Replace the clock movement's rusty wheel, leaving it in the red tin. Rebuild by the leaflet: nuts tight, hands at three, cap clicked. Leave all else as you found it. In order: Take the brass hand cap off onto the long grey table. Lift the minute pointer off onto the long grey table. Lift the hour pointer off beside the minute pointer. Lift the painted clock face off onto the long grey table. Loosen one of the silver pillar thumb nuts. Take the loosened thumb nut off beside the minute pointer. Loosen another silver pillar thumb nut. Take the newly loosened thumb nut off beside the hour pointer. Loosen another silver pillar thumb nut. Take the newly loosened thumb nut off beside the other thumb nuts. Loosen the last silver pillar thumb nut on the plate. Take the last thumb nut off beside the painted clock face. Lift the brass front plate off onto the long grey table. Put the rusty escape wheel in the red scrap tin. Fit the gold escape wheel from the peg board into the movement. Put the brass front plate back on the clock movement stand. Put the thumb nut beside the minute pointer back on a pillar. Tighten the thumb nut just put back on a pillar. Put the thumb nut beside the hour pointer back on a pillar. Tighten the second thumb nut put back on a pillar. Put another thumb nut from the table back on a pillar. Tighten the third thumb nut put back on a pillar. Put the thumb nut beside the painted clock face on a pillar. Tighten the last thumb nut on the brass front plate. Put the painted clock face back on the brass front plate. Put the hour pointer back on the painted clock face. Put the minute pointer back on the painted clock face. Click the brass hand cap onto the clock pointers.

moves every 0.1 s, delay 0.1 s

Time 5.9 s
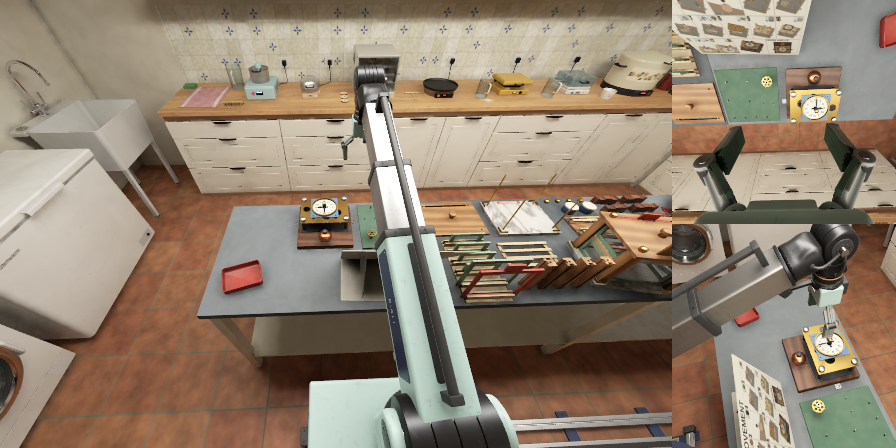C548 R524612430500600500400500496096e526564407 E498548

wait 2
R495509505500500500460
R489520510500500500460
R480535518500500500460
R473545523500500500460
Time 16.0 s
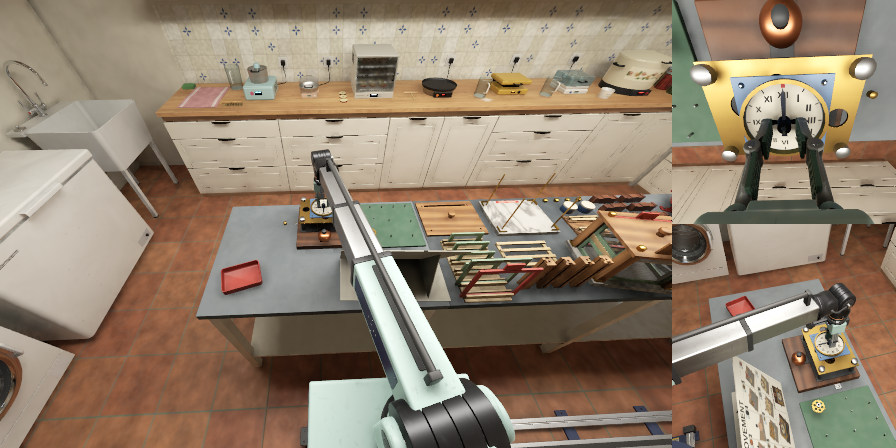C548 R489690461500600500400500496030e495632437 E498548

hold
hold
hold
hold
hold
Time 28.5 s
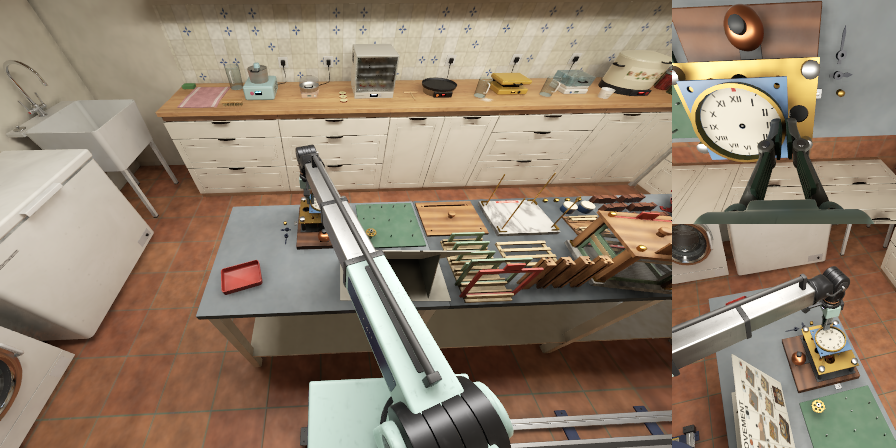C548 R474683460500600500400500496005e482625435 E498548

R488484463
R482490447
R479495438
R478498434
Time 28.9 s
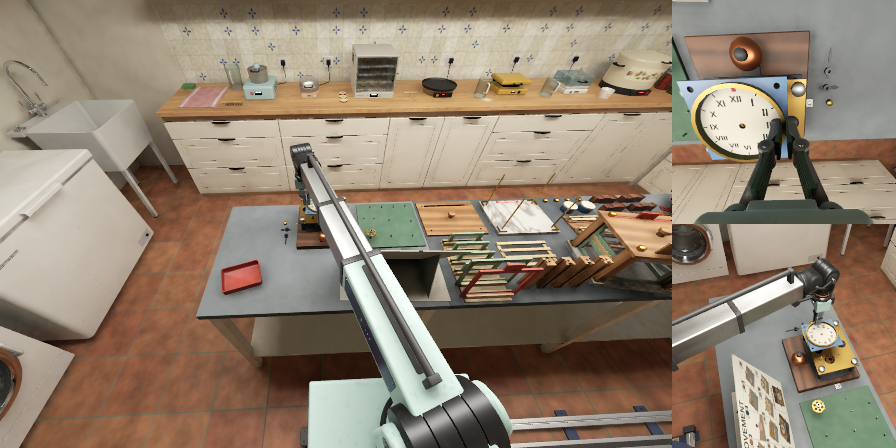C548 R471678449500600500400500496005e480621425 E498548

R478499433
R478500433
R478500433
R477500432
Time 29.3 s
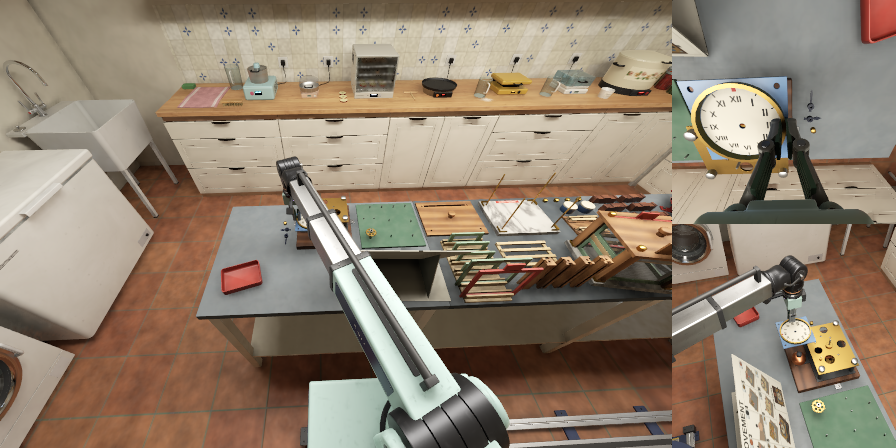C548 R463677425500600500400500496005e474621402 E498548

R478500433
R479506436
R481515442
R485532455
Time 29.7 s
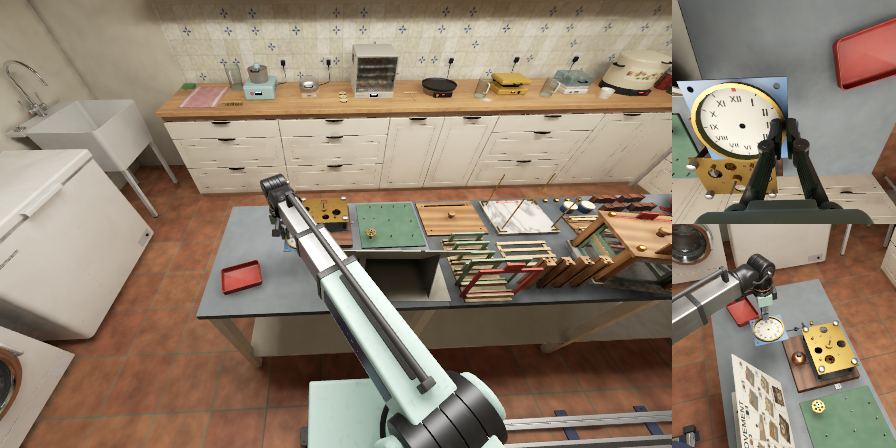C548 R454679399500600500400500496005e467623375 E498548

R490547469
R494559483
R498563493
R499558498
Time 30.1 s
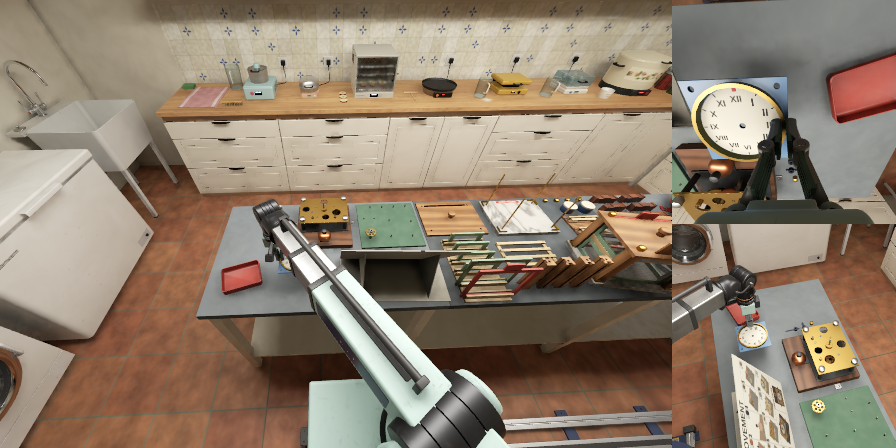C548 R450696388500600500400500496005e465639368 E498548

R500548500
R500534500
R500524500
R501517500
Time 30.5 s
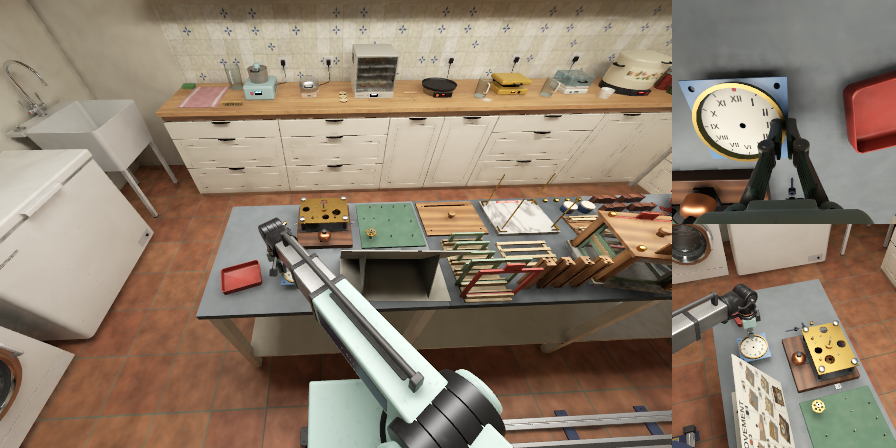C548 R450713388500600500400500496005e465651368 E498548

R500514500
R500509500
hold
R500501500
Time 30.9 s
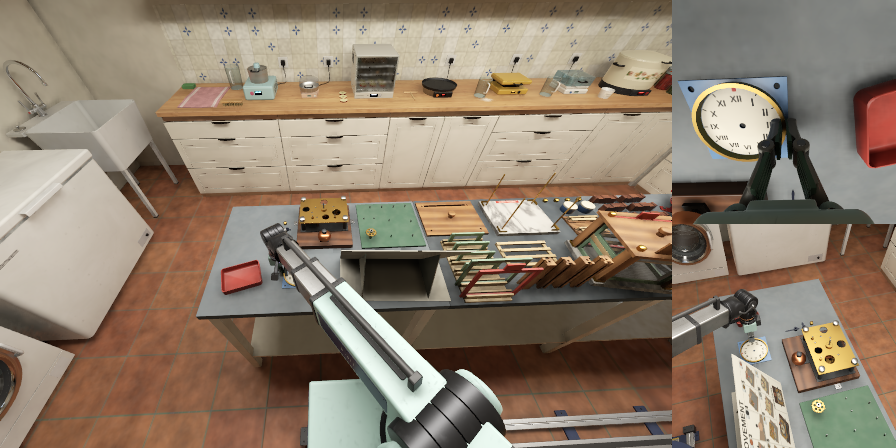C548 R450717388500600500400500496005e464655368 E498548

hold
hold
R500501500500500500516
hold
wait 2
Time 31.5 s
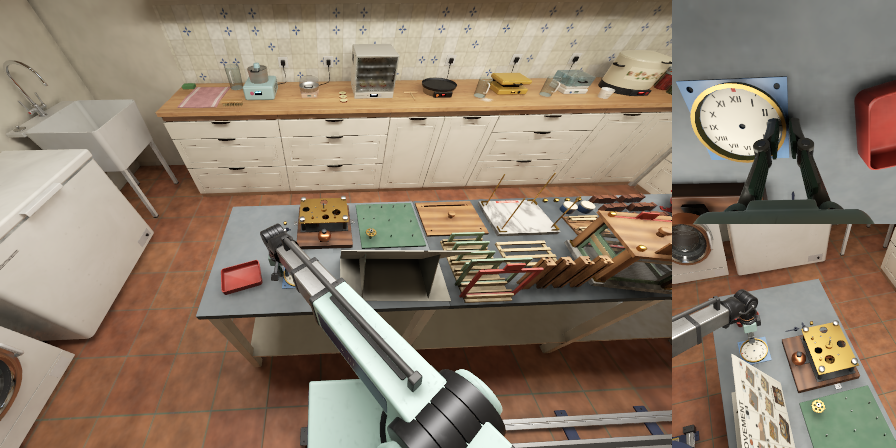C548 R450718388500600500400500496022e464655368 E498548

hold
hold
R500489500
R500475500500503500515
R501457502500517500500
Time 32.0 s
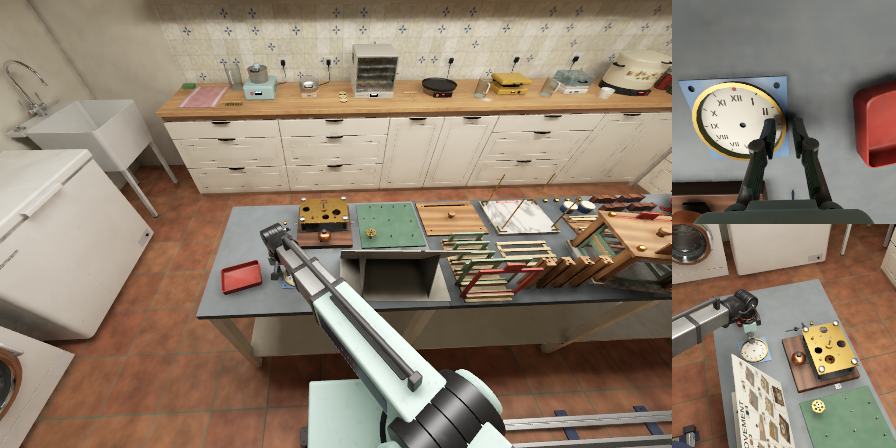C548 R450716388500600500400500496022e464654368 E498548

R501446506500533500500
R503441519500548500500
R505444533500557500500
R508457550500560500500
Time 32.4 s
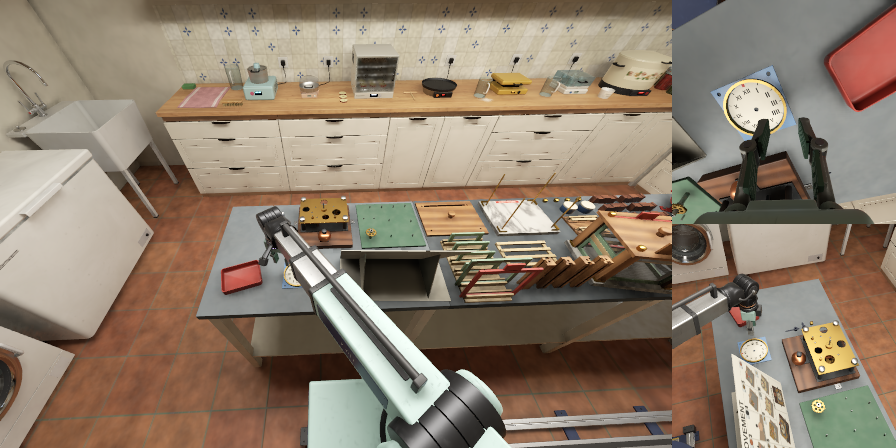C548 R451694393500600500411500545037e465635373 E498548

R510472562500558500500
R511486570500554500500
R511494573500550500500
R511498574500548500500
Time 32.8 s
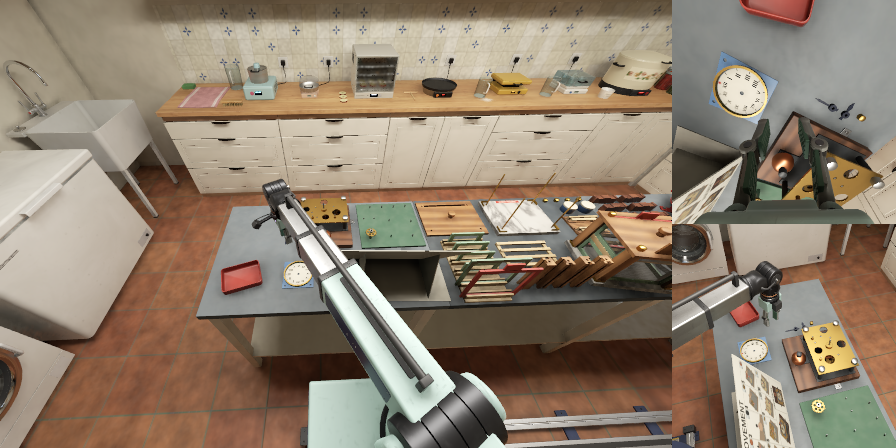C548 R455687417500600500459500591037e467629395 E498548

R512500574500548500500
R512500573500547500500
R512500573501546500500
R512500573501543499500
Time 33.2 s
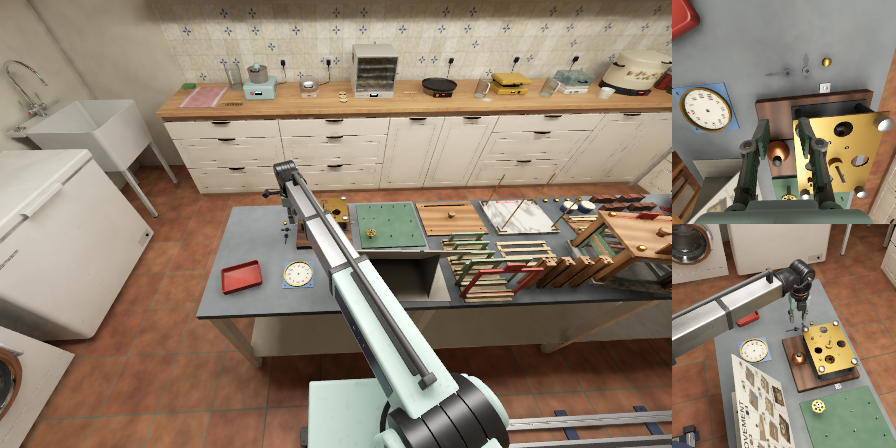C548 R459687443500600499516501599037e470629420 E498548

R511501572501540499500
R511503569500538500500
R510504562500537500500
R508508547500536500500
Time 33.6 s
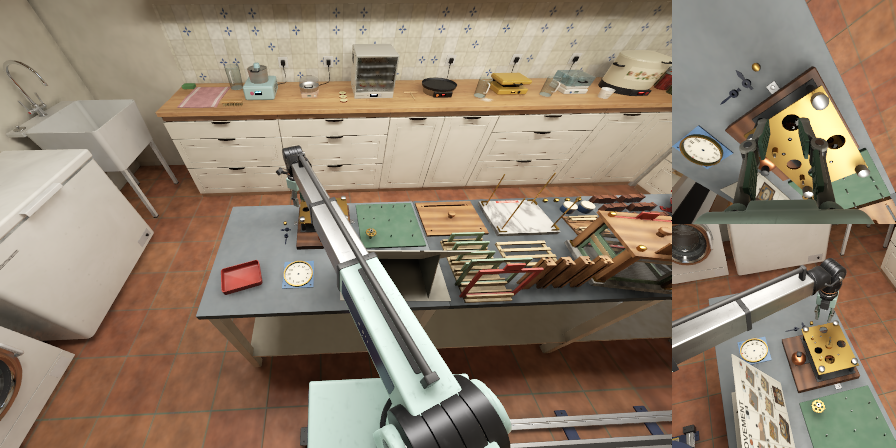C548 R462687465500600499556500583037e471629439 E498548

R505512532501534500500
R502518516501523500500
R501520506
R500517501
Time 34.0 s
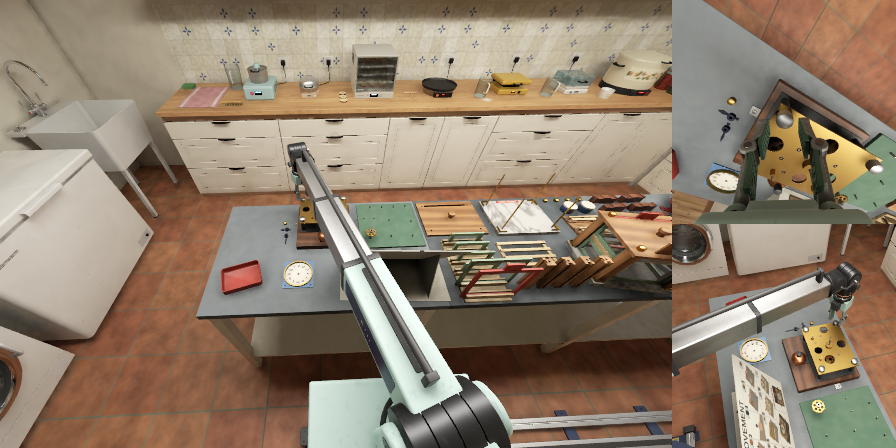C548 R464693476500600500582500557037e473635453 E498548

R500511500500501500463
hold
hold
hold
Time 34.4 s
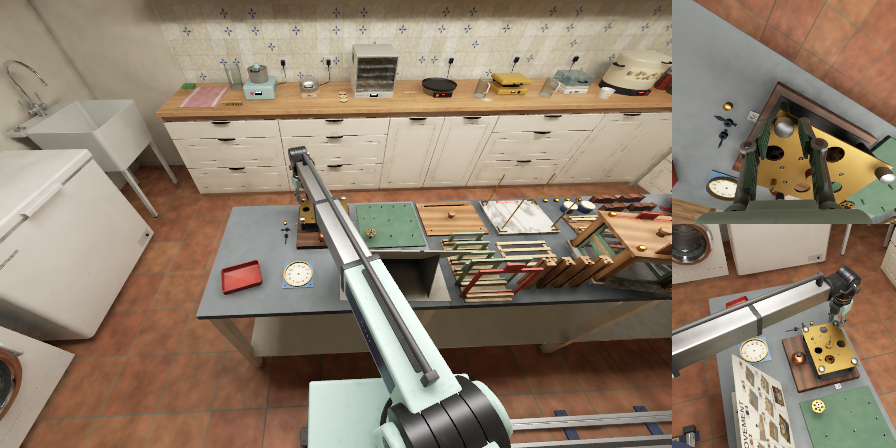C548 R464696476500600500583500556034e473637453 E498548

hold
hold
hold
hold
R500500500500475500500
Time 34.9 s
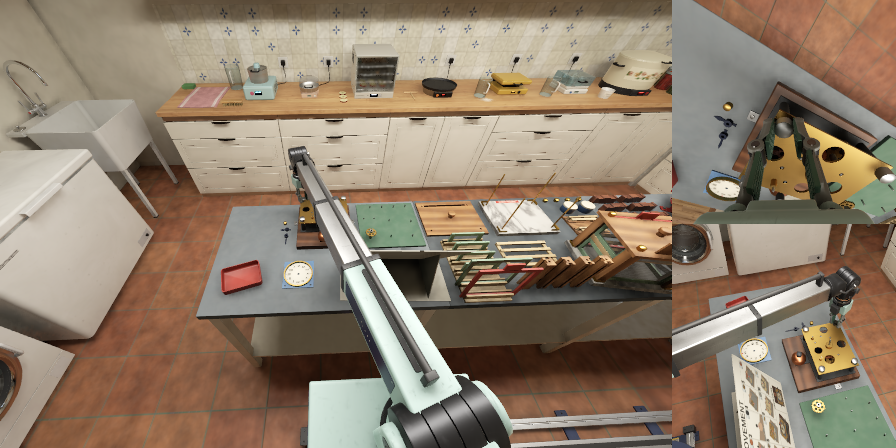C548 R464696476500600500583500556023e473637453 E498548

R500500500500450500500
R500500500500433500500
R500500500500429500500
R499500500500428500500
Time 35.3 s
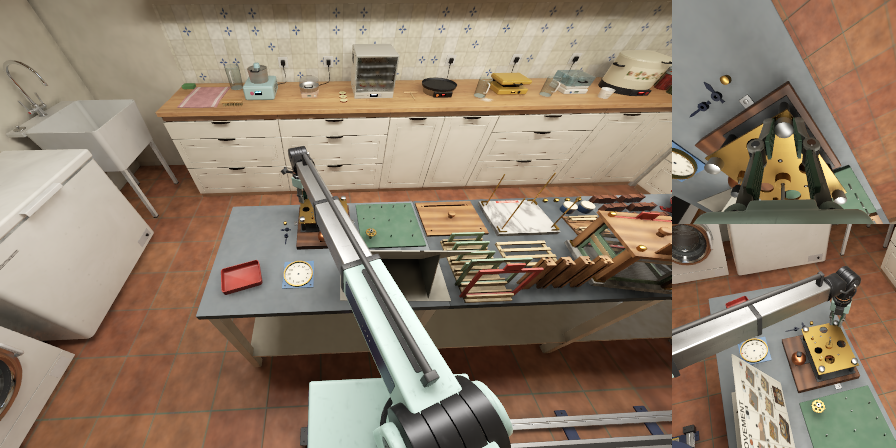C548 R464696476500600500528500596023e473637453 E498548

R499500500500427500500
R499500499500427500500
R500500499500427500500
R500500499500427500500
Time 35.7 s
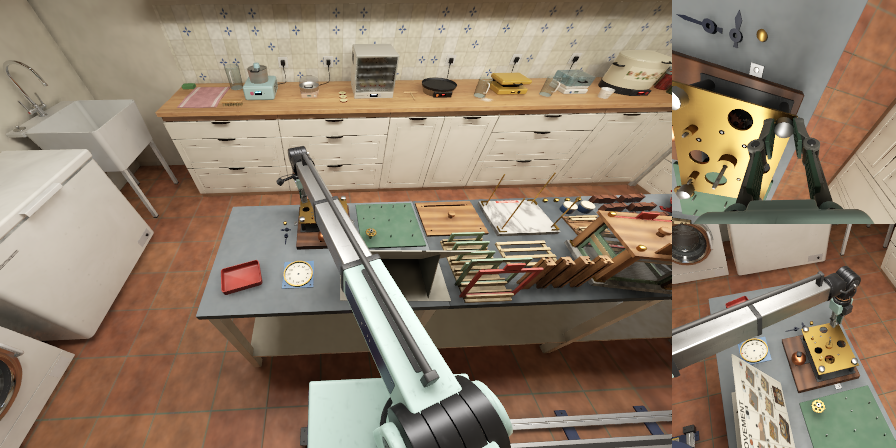C548 R464696476500600500443500582023e472637453 E498548

R500500499500427500500
R500500499500428500500
R500500499500428500500
R500500499499428500500
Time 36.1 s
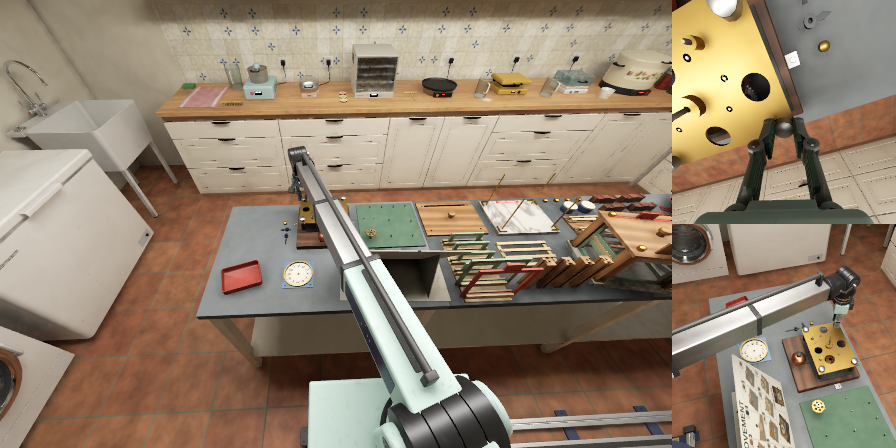C548 R464696476500600500402500518023e473637452 E498548

R500500499499427500500
R500500499499427500500
R500500499500427500500
R500500499500428500500
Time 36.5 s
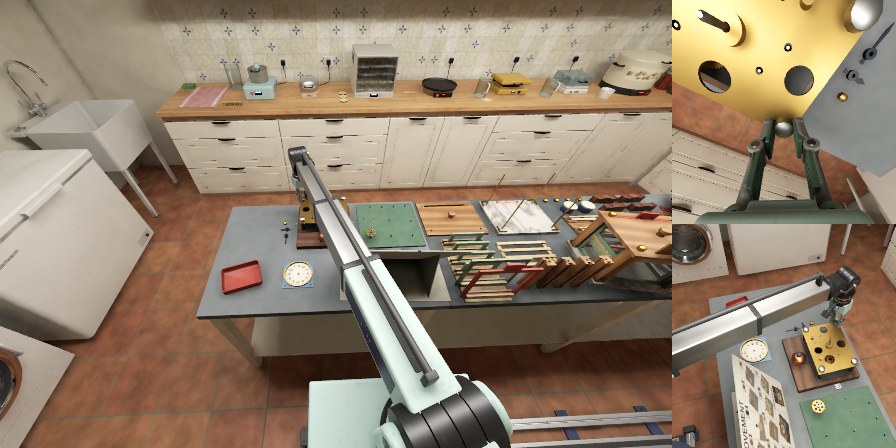C548 R464696476500600500432500426023e473637452 E498548

R500500499500428500500
R500500499500427500500
R500500499500427500500
R500500499500427500500
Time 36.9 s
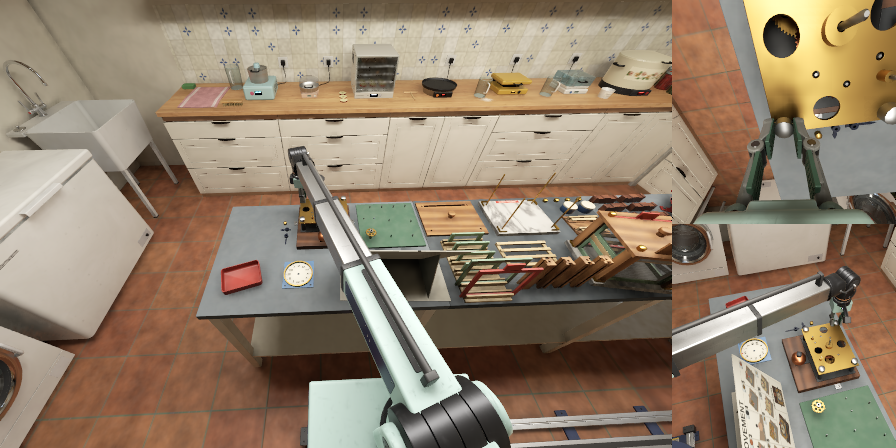C548 R464696476500600500504500400023e473637452 E498548

R500500500500427500500
R500500500500427500500
R500500500500429500500
R500500500500437500500
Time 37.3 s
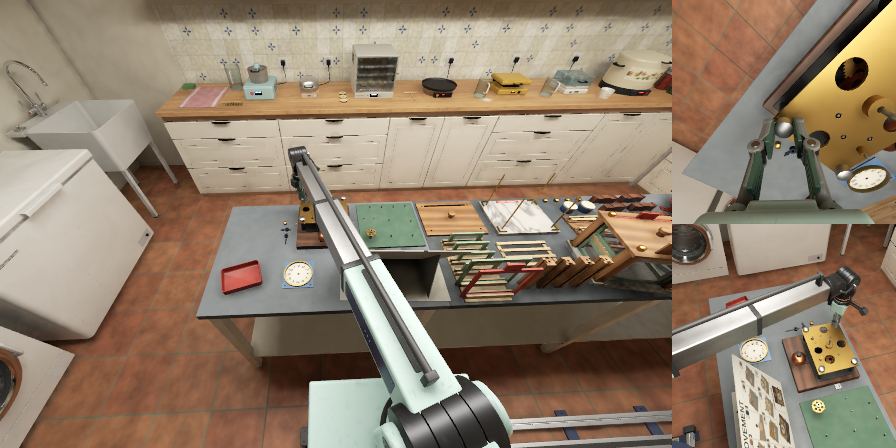C548 R464696476500600500586500449023e473637453 E498548

R500500500500447500500
R500500500500459500500
R500500500500469500510
R500500500500481500508
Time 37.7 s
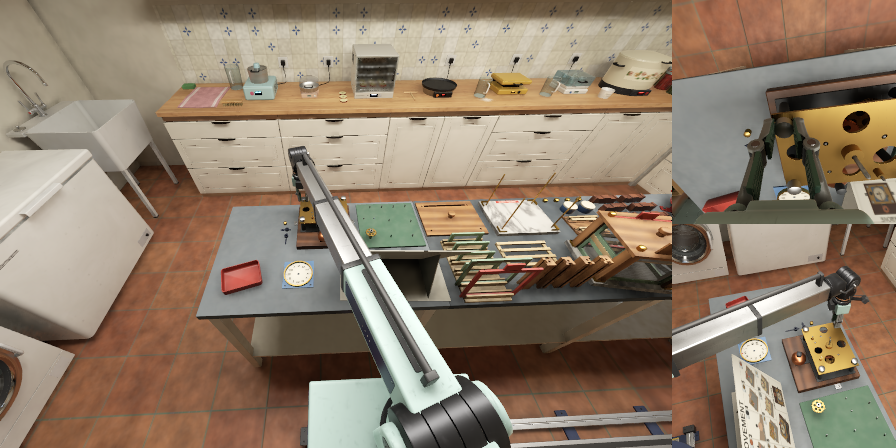C548 R464696476500600500600500499023e473637453 E498548

hold
hold
R500500500500504500500
R500500500500525500500
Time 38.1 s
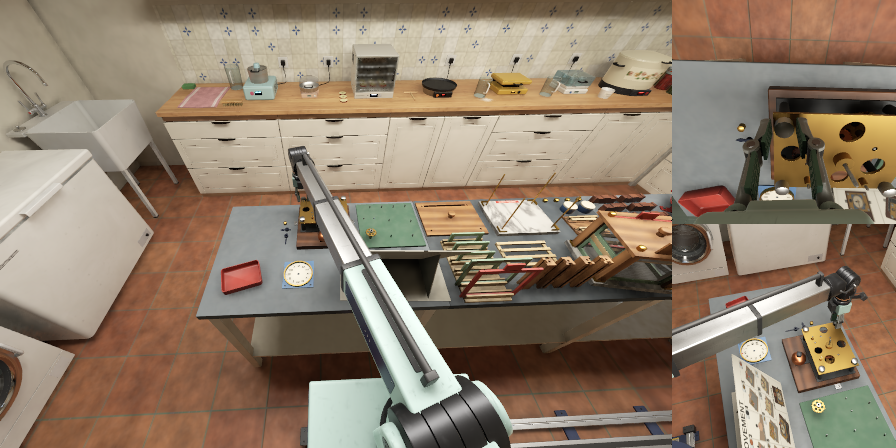C548 R464696476500600500600500510031e473637453 E498548

R500500500500548500500
R500500500500565500500
R500500500500571500500
R500500500500572500500
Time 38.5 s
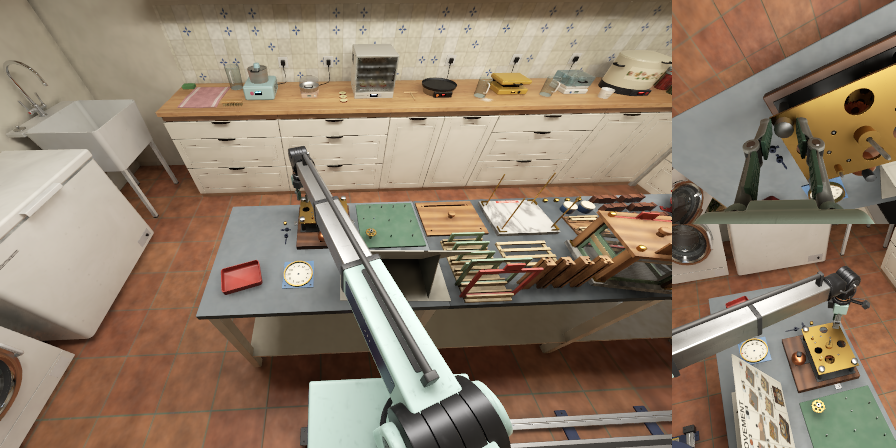C548 R464696476500600500583500445031e473637452 E498548

R500500500500572500500
R500500500500572500500
R500500500500573500500
R500500500500573500500
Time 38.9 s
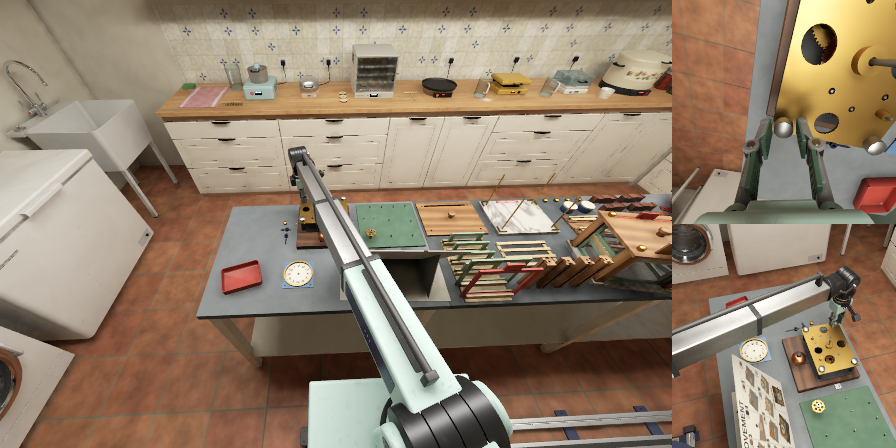C548 R464696476500600500510500400031e473637452 E498548

R500500500500573500500
R500500500500572500500
R500500500499572500500
R500500500499572500500
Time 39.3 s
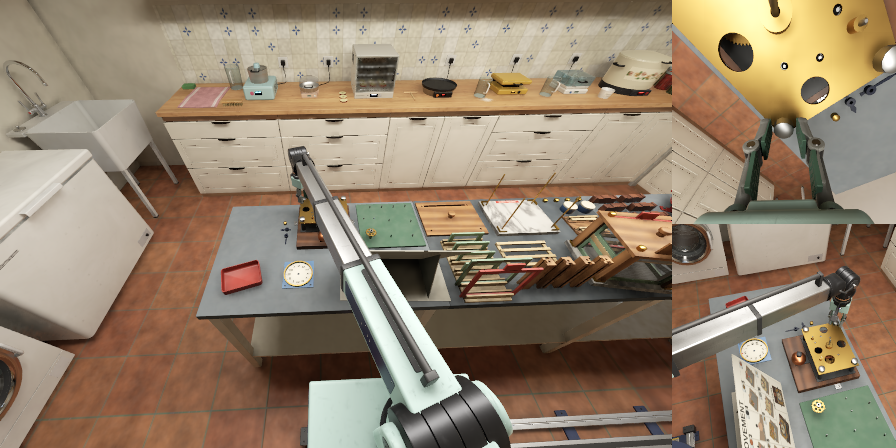C548 R464696476500600500429500430031e473637452 E498548

R500500500500573500500
R500500500500573500500
R500500500500573500500
R500500500500573500500
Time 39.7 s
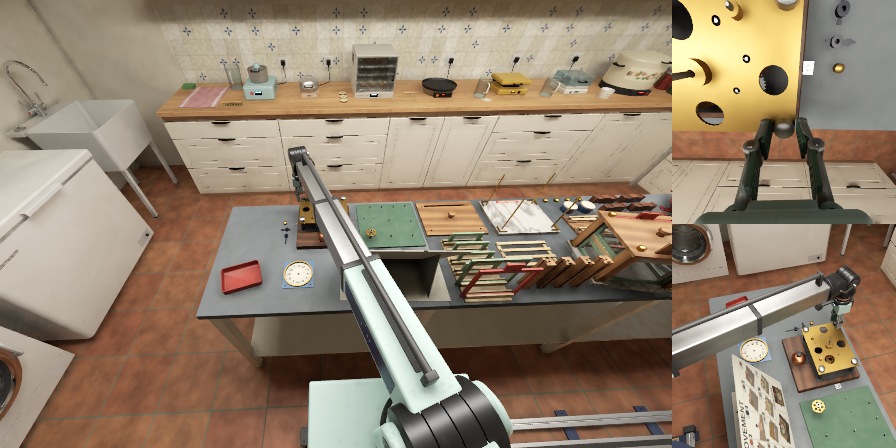C548 R464696476500600500400500501031e473637452 E498548

R500500500500572500500
R500500500500572500500
R500500500500571500500
R500500500500564500500
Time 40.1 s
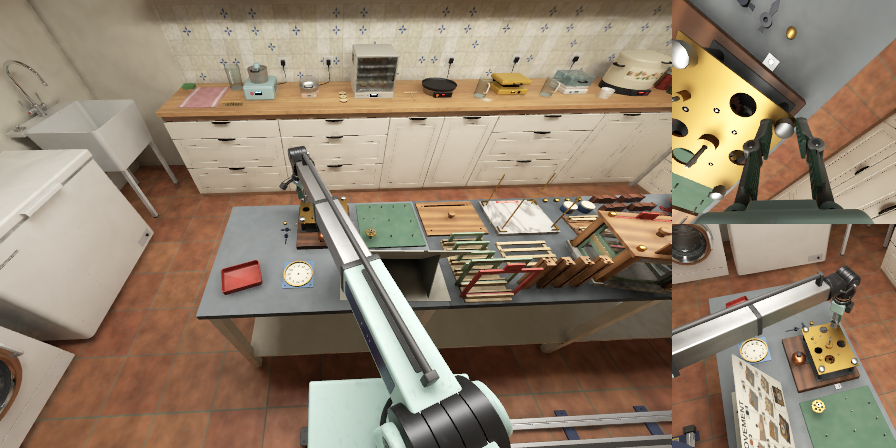C548 R464696476500600500447500585031e473637453 E498548

R500500500500554500500
R500500500500541500500
R500500500500531500469
R500500500500519500500
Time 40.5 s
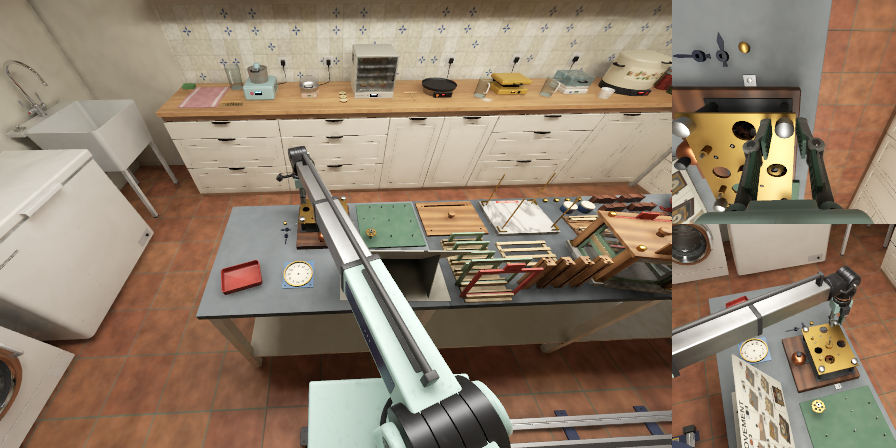C548 R464696476500600500496500600031e473637453 E498548

hold
hold
hold
hold
